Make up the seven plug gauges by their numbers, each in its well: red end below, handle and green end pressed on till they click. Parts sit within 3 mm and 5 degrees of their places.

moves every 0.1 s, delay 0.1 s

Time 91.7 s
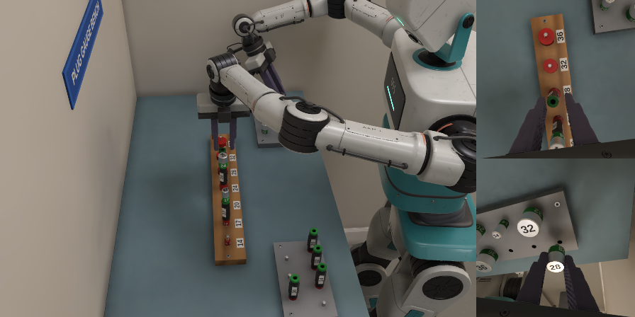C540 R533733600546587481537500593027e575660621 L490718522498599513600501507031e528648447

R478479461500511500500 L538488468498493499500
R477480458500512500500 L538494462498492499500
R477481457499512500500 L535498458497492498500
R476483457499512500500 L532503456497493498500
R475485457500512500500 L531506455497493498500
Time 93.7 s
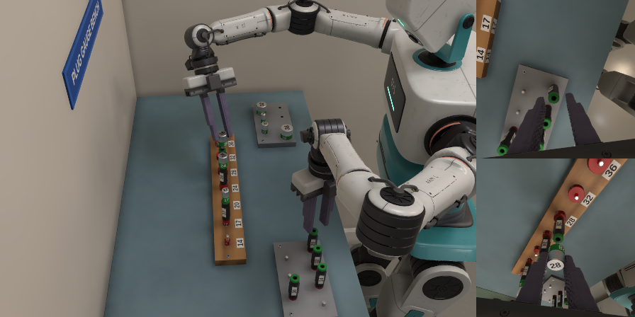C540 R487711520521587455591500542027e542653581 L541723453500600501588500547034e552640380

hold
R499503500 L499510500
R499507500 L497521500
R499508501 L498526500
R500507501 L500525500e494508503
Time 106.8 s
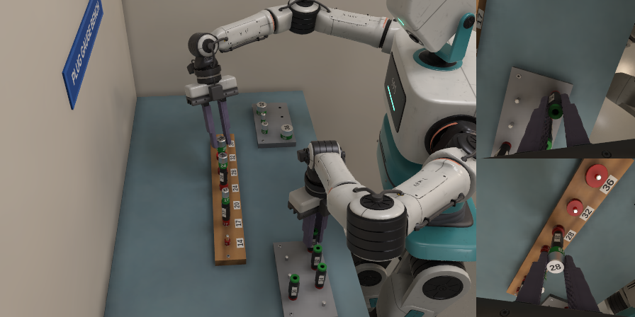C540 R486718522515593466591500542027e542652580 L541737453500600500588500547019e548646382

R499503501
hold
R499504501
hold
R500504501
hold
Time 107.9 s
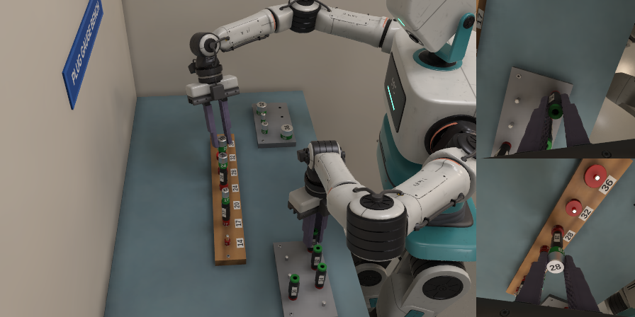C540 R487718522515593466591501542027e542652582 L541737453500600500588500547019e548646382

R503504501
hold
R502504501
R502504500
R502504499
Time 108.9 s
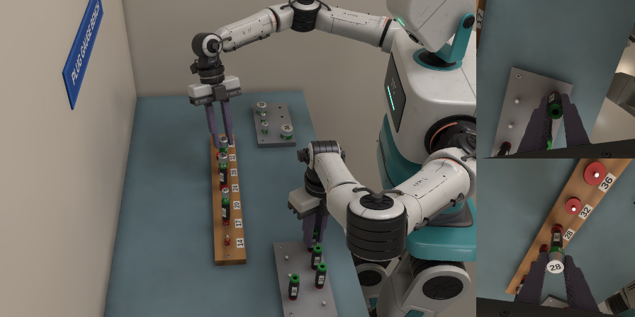C540 R488718521514593467591501541027e543651582 L541737453500600500588500547019e548646382

R502504498
R502503498
R502504497
hold
R501503497
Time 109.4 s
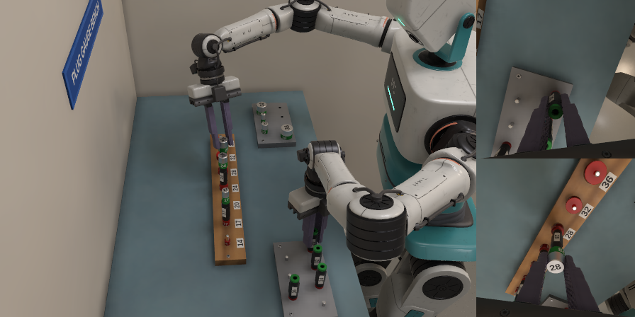C540 R488718521514593467591501541027e542651582 L541737453500600500588500547019e548646382

hold
R501504496
R500504496
R500503497
R499503497
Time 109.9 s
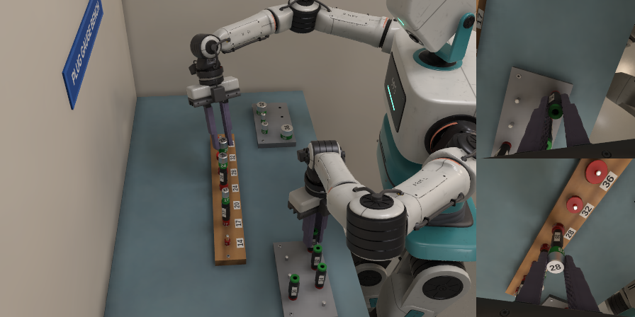C540 R487718520515593468591500541027e542651580 L541737453500600500588500547019e548646382

hold
R499504497
R499503497
R498503497
R498503498
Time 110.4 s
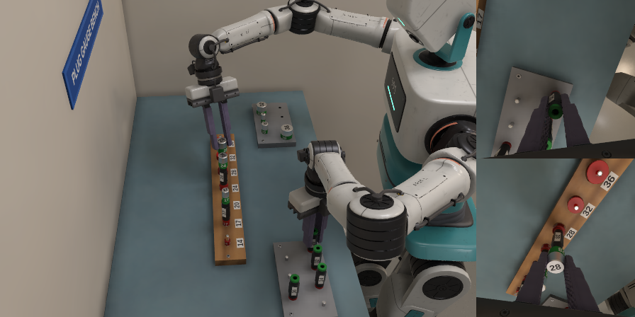C540 R487718520515593468591499541027e541652579 L541737453500600500588500547019e548646382

R498503499
hold
R498503500
R497503500
R497503500
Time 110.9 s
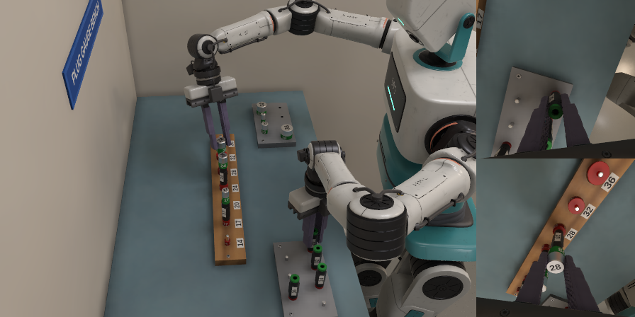C540 R486718520516593467591499542027e541652579 L541737453500600500588500547019e548646382

R498503501
R498503501
R497503501
R498504502
hold
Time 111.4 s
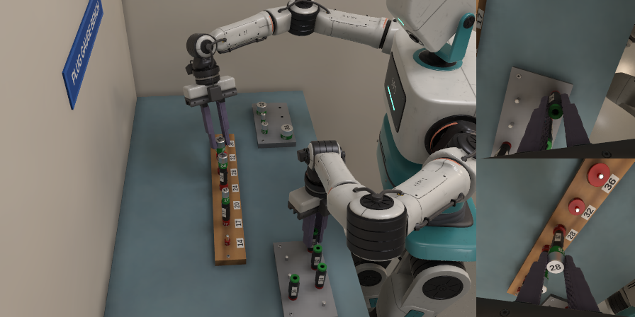C540 R486718521516593467591499542027e541652578 L541737453500600500588500547019e548646382

R498503502
R498503503
R499503502
R500504502
R499504503
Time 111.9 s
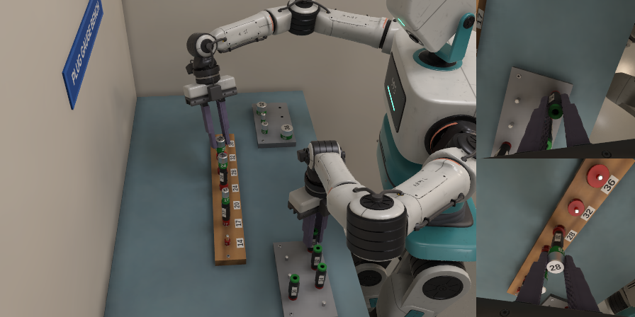C540 R486718521516593466591500542027e541652579 L541737453500600500588500547019e548646382

R499503504
R500503503
R500504502
R500504502
R501504503
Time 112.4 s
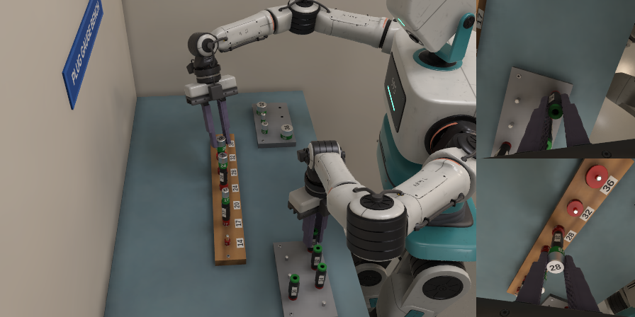C540 R486718522516593466591500542027e542652580 L541737453500600500588500547019e548646382

hold
R500503504
R501504504
R501504503
R501504502
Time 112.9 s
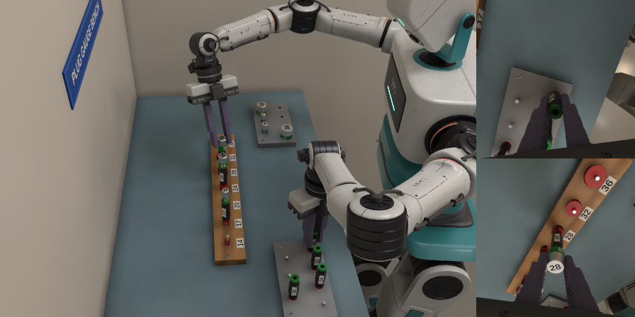C540 R487718522515593465591501542027e542652582 L541737453500600500588500547019e548646382

R502504502
hold
R502504502
hold
R502504501
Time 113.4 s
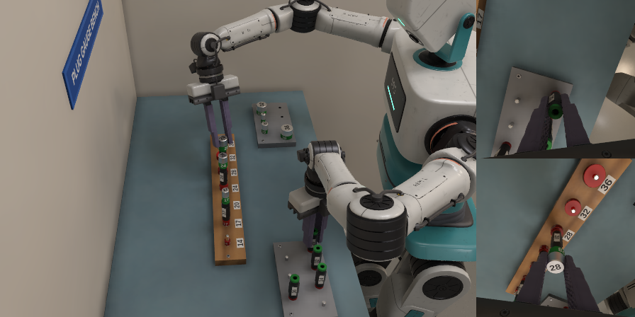C540 R487718522515593466591501542027e543652583 L541737453500600500588500547019e548646382

hold
R502504501
R503504501
R502504501
R502504500
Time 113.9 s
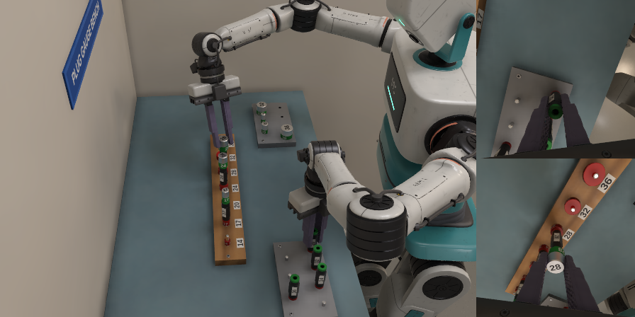C540 R488718522514593466591501541027e543652583 L541737453500600500588500547019e548646382

hold
R503504500
R503504499
hold
R502504499
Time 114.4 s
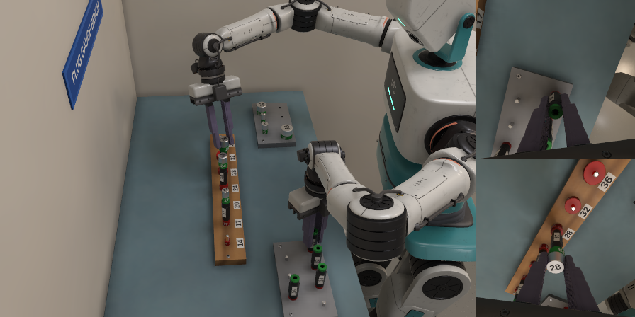C540 R488718521514593466591501541027e543652583 L541737453500600500588500547019e548646382

hold
R502504499
R502504498
R502504498
R501504497
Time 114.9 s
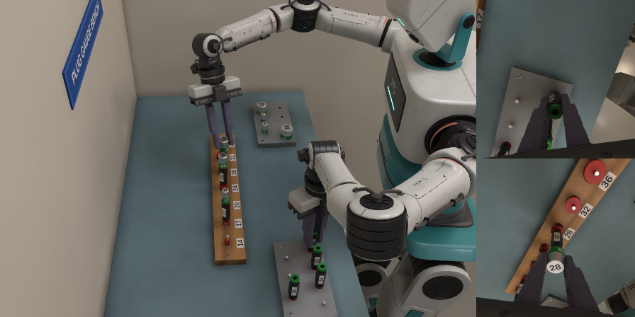C540 R488718521514593467591501541027e543652582 L541737453500600500588500547019e548646382

hold
R502503497
R502504497
R501504497
R500504497
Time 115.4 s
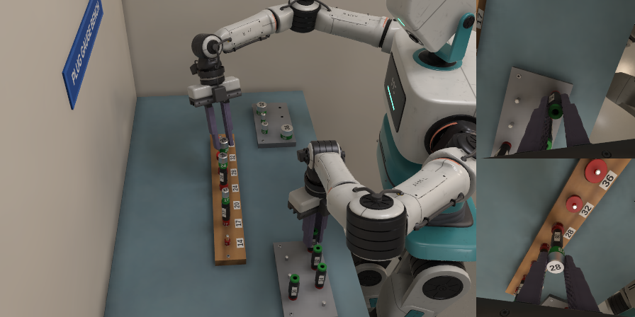C540 R488718520514593467591501541027e542652581 L541737453500600500588500547019e548646382

hold
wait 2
R501508498
R501513498
R501517498
R501520499
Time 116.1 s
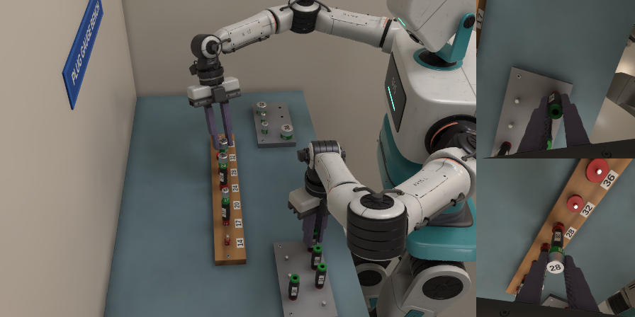C540 R488718520514593467591501541027e542652581 L541737453500600500588500547019e548646382

R501520499
hold
hold
R501512499500499499500
R501507499500499499512
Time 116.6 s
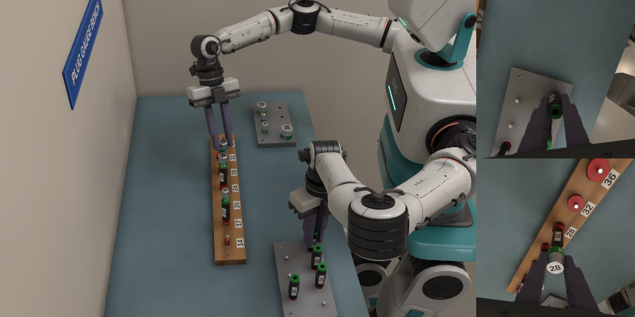C540 R488718519515593466591500542027e542653580 L541737453499600500588501547019e548646382

R501505499
hold
hold
R500500499 L500500500
R500495500 L500496500
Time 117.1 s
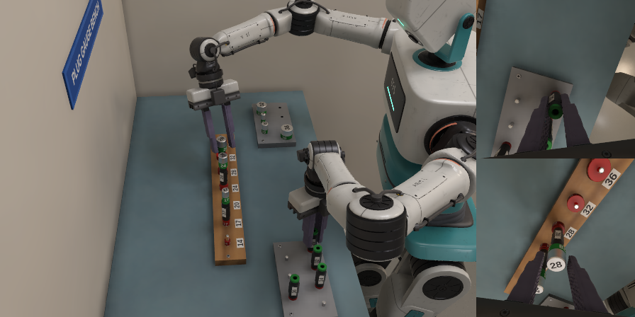C540 R488719519516593466591500542039e542653580 L541737453500600500588500547019e548646382

R500490500 L500492500
R500484500 L500487500
R501480503500499500494 L498484502500501500500
R508482513502496501500 L488483508500503500500
R516488526505492503500 L476485516500506500500
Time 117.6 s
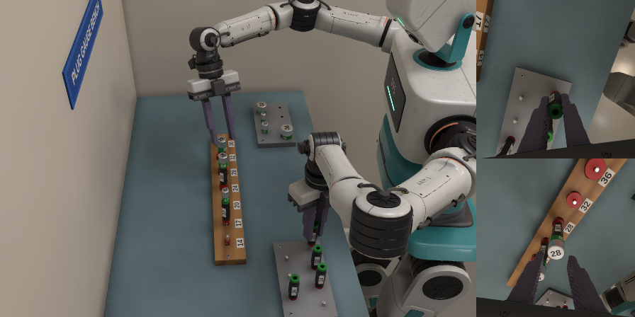C540 R489712520516593467590500544039e542650580 L540731454500600500589500546019e549644381

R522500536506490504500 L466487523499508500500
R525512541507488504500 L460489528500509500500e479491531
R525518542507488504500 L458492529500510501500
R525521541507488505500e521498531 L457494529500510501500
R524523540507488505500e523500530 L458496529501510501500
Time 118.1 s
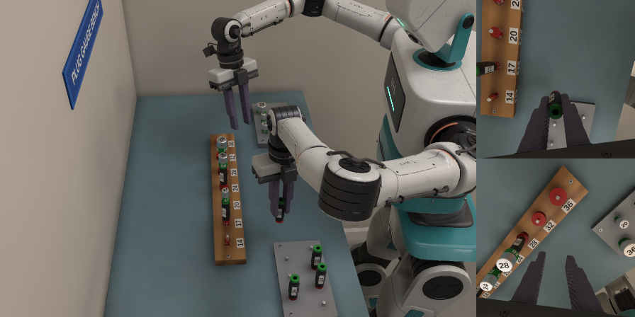C540 R501716541513597482579501561033e551647597 L519724468501600499595500530019e539640395

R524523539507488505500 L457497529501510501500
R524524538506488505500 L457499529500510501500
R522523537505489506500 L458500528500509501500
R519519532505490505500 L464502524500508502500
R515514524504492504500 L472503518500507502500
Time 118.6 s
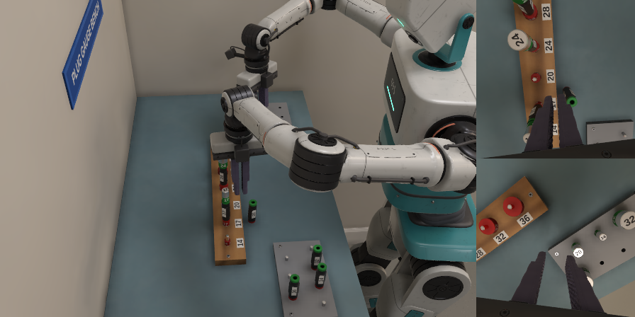C540 R514728562504600495564501577033e566650614 L497723484501600500599499512009e530643416

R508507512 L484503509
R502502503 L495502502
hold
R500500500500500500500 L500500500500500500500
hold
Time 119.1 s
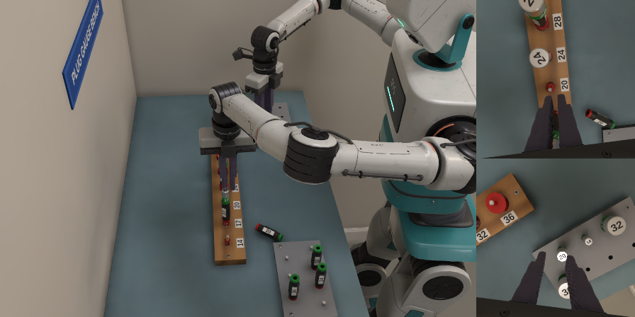C540 R517731567502600498559501581033e571651618 L491724488500600500600500507009e528645423

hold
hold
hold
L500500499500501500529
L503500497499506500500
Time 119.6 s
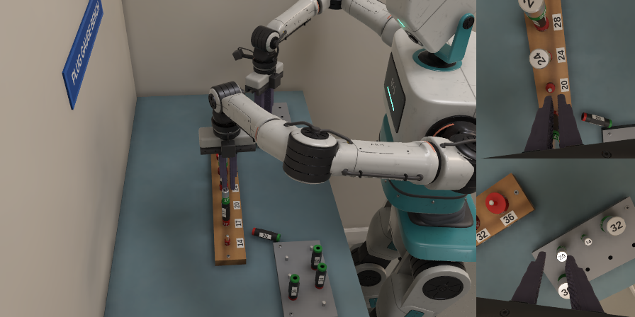C540 R517731567501600498559501581033e571651618 L491724488500600500600500507009e528645424

L506501494497512500500
L507501492496516500500
L508502491496517501500
L508502492497517501500
L508502492497517500500
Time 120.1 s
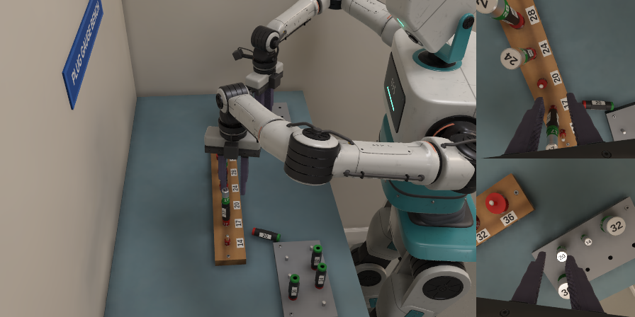C540 R517731567501600498559501581033e571651618 L495725484498600494598500481038e528645422

L507503492496518501500
L507504492496518501500
L507504492496517501500
L507504492497517502500
L507504493497518502500
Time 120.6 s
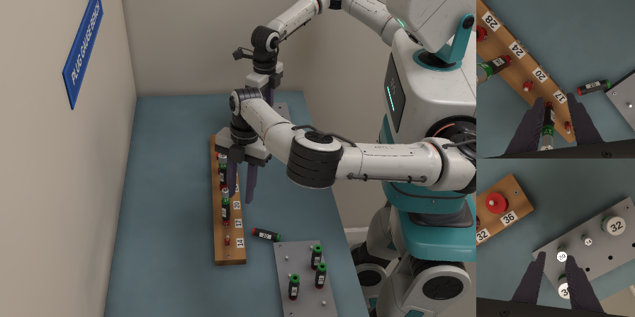C540 R517731567501600498559501581033e571651618 L498727480493599488586500449038e529644419

L507504493497517502500
L506504493497517502500
L506505493497518503500
L506505493498517503500e503496492
L506505494498517503500
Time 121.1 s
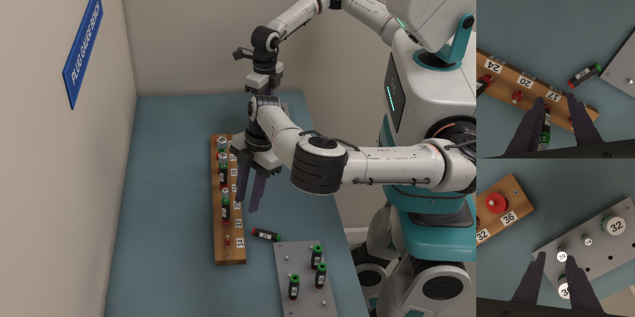C540 R517731567501600498559501581033e571651618 L502729476483598487564500423038e530644414

L506505494498517503500
L506505494498517503500
L506504494498518503500
L506504494498518503500
L507505494499517503500
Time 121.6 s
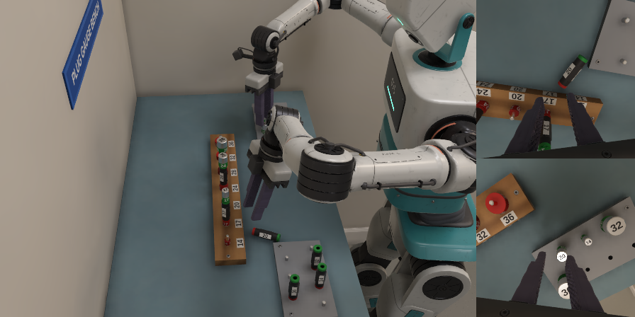C540 R517731567501600498559501581033e571651618 L505732472473596491534500406038e532643409

L507505495499517503500
L506505495499517504500
L506505495500517504500
L507505495500517503500
L507504495500518504500e509501484
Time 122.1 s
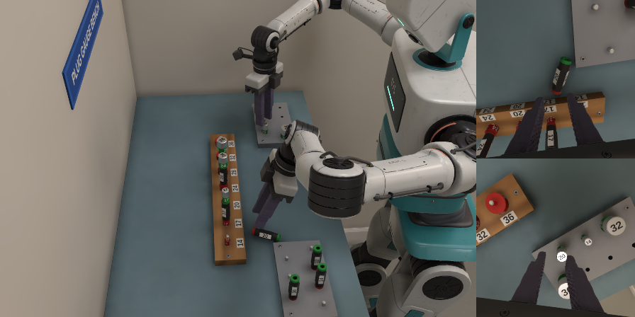C540 R517731567501600498559501581033e571651618 L509734469465594500501500400038e536644400

L507504495501518504500e511501483
L507504496501517503500
L506504496501515503500
L505503497501513503500
L504502498
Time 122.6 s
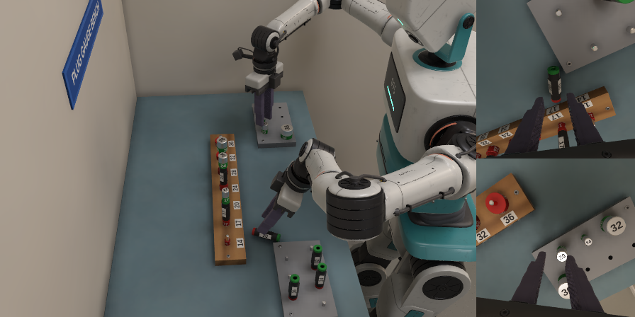C540 R517731567501600498559501581033e571651618 L512737467460591513469500405038e541645390

L501501499500502500500
hold
hold
L498505501
L497510501
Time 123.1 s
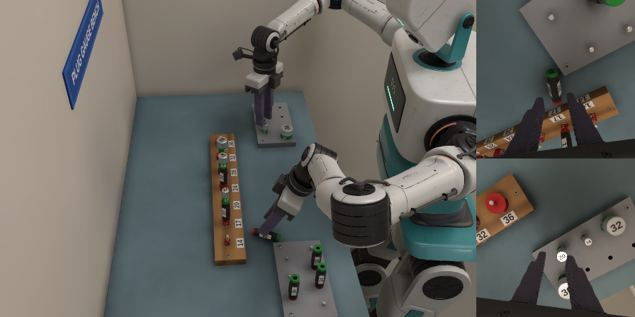C540 R517731567501600498559501581033e571651618 L513737467460591515465500406038e543646388

L498513500
L500513500
L500512500
L500510500
L500507500
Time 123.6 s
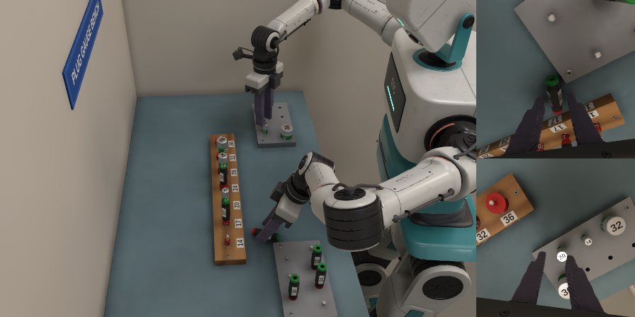C540 R517731567501600498559501581033e571651618 L512744467461591515465500406038e541650389

L500505500
hold
hold
L500500500500500500472
hold
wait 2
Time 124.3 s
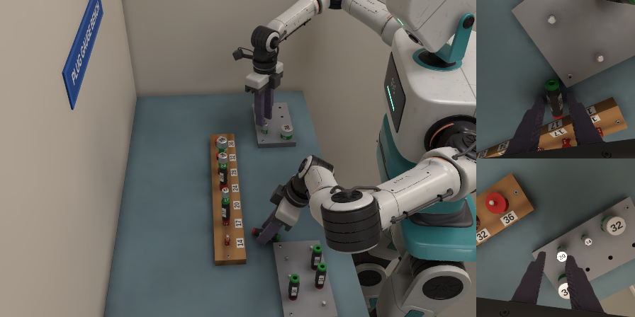C540 R517731567501600498559501581033e571651618 L512746467460591515465500406038e541651389

hold
hold
L500499500
L500496500
L500491500
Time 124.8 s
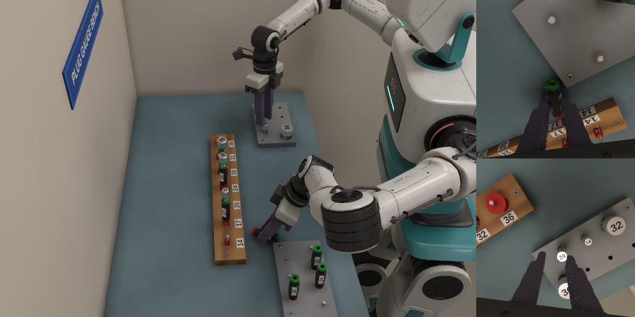C540 R517731567501600498559501581033e571651618 L512746467461591515465500406021e541651389

L500486500
L500483500499498500500
L499488500499492497500e497488508
L499493501498486495500
L499495500498483493500
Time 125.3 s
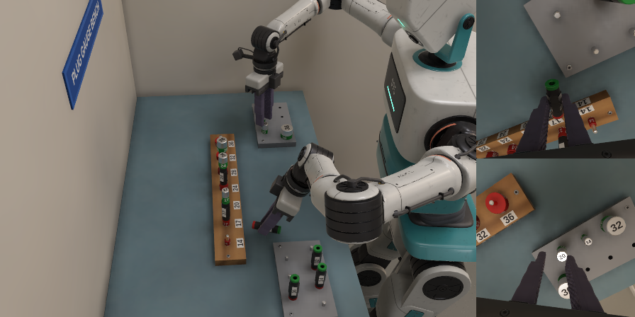C540 R517731567501600498559501581033e571651618 L512739467462592511473500404021e541646390

L499496501499483493500
L499496501500483493500
L500497501500482493500
L499497502500482493500
L499496503500483494500
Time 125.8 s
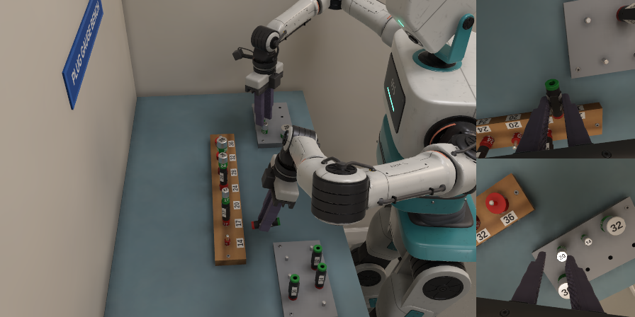C540 R517731567501600498559501581033e571651618 L512737467474596498507500400021e537644398

L499496503501483494500
L499496503502483493500
L499496503503483493500
L499497504503483494500e498499504
L499497504503483494500
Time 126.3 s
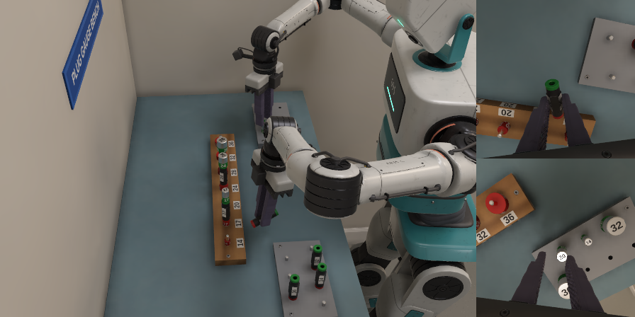C540 R517731567501600498559501581033e571651618 L511735469488599495540500408021e535645402

L499496505503483494500
L499497504504483494500
L499497505504483495500
L498497505505482495500
L498496506505482496500
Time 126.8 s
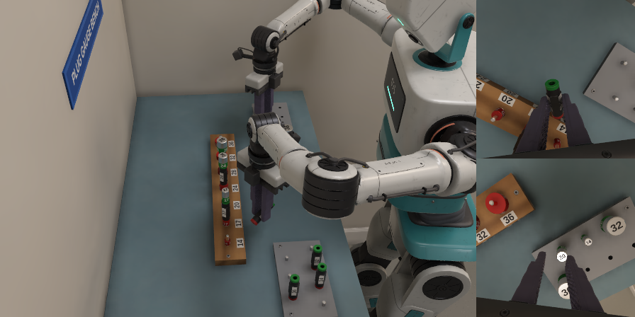C540 R517731567501600498559501581033e571651618 L511733472500600500568500427021e534646403

L498496505505483496500
L498497505506483496500
L497497506506483496500
L496497507506483497500
L497497507507483497500e504499493
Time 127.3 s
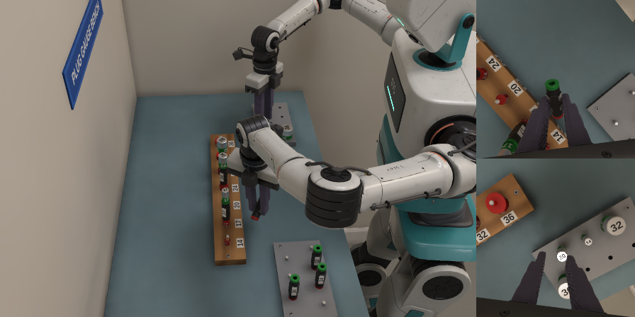C540 R517731567501600498559501581033e571651618 L509731475506599512589500454021e535648400

L497497506507483498500e505500491
L496496506507482498500e505501491
L496496506507483498500e505502491
L496497506507483499500e506504489
L496497507507483500500e506502490
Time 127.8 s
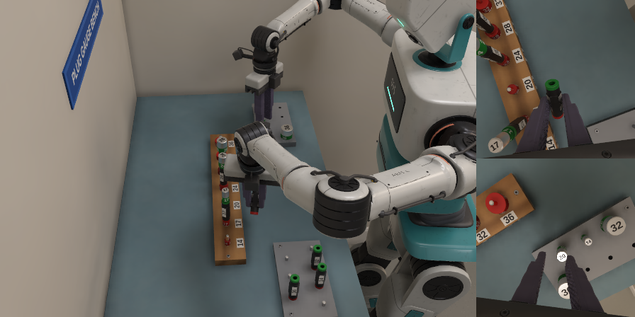C540 R517731567501600498559501581033e571651618 L507729479504596527599500486021e537649395

L495497506507483500500
L495497506507483500500
L494497506507483501500
L494497506507482501500
L494497506507482501500
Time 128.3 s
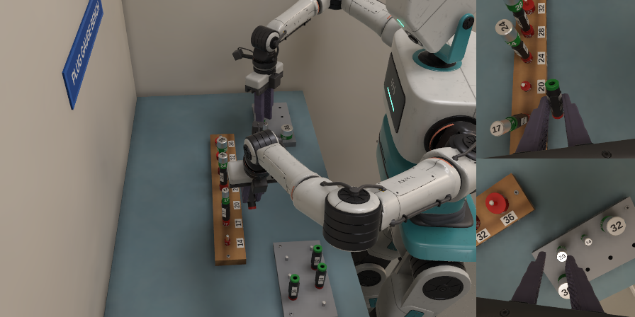C540 R517731567501600498559501581033e571651618 L504728482492592539598500520021e541650390

L494497505507483502500
L494497505506483503500
L494497505506483503500
L493497505506482503500
L493498504506482504500
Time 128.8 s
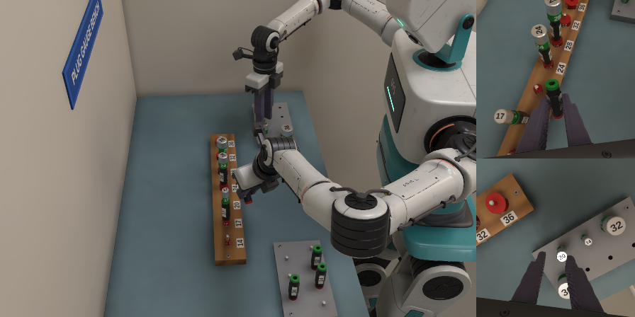C540 R517731567501600498559501581033e571651618 L501726485473585545586500551021e543650386

L494499504505483504500
L494499504505483504500
L493499504505482505500
L493498503505482505500e493509508
L493498503504482506500
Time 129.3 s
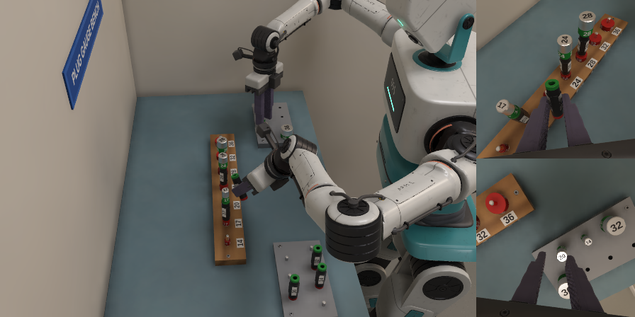C540 R517731567501600498559501581033e571651618 L497726487451578540564500577021e542654388

L493498503503482506500
L493498503503483506500
L493499502503483507500
L493499501503482507500
L494499501503482507500e486510531
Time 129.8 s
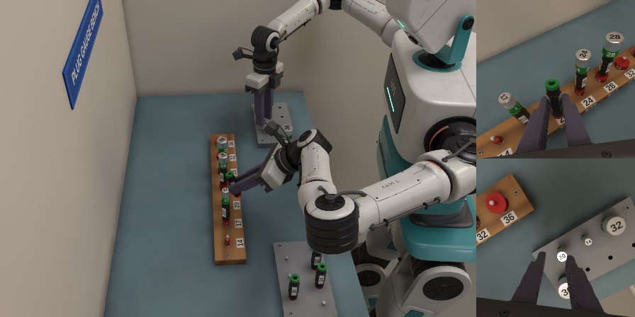C540 R517731567501600498559501581033e571652618 L493725489431568525535500594021e535661397

L494499501502482507500e487511533
L494499501501483507500e489514535
L495501500500483507500e489507536
L495502500499483507500e490500543
L495500500499482507500e491491545
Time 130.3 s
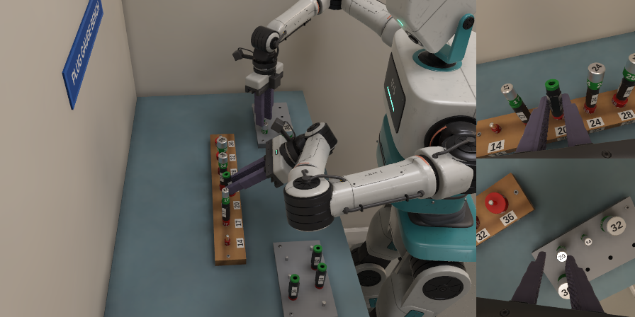C540 R517731567501600498559501581033e571652618 L490725489418557501502500600021e529667415

L497500500499482506500e494488545
L497500499499483506500e498491544
L497501499499483507500e501494544
L497502499498484507500e503498540
L498501500498485505500e504498533
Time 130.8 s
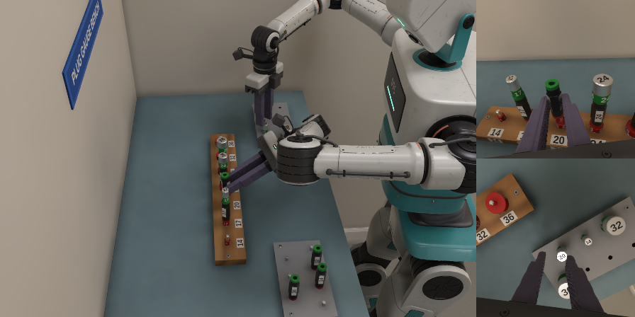C540 R517731567501600498559501581033e571651618 L488725489416546472468500595021e526662440

L499500500499491503500
hold
hold
hold
L500504501e501499504
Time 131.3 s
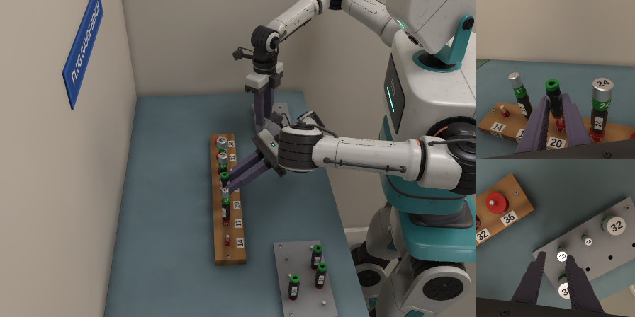C540 R517731567501600498559501581033e571652618 L488725489418542462458500591021e528662450

L500507502e501498505
L500508502e501496506
L499507500e501498504
L500506500e501501504
L501507500
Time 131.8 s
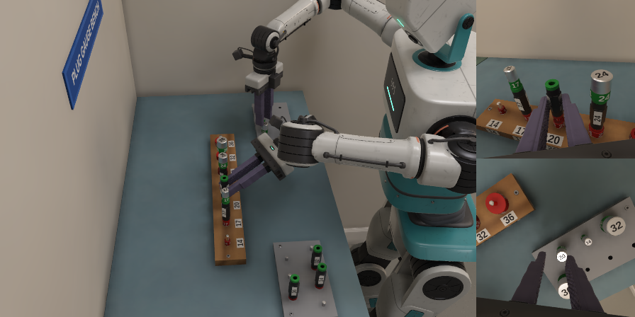C540 R517731567501600498559501581033e571651618 L487728490418542462458500591021e528662452

L500509500
L500509500
L500509500
L500510500500500499500
L500514500
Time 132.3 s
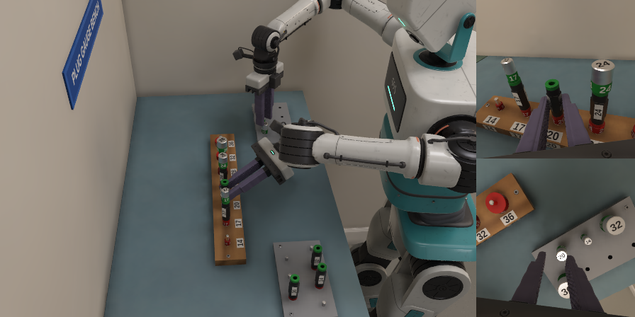C540 R518731567501600498559501581033e571651618 L488731490417540462458499591021e529664453

L500516500
L500516500
hold
hold
L500509500
L500504500501501495510
